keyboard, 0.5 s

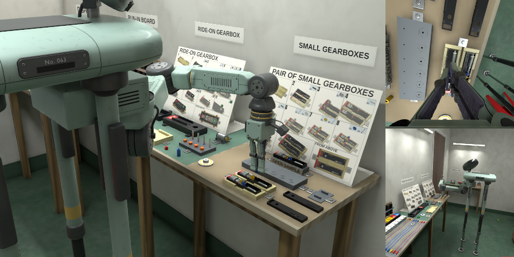R 197 560 1090, -1 100 -8, -64 -7 -77, 2. Base. Camera 628, 0 37 93, 100 1 0

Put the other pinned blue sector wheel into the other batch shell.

> a5 f13 i2 e7 j1 x1
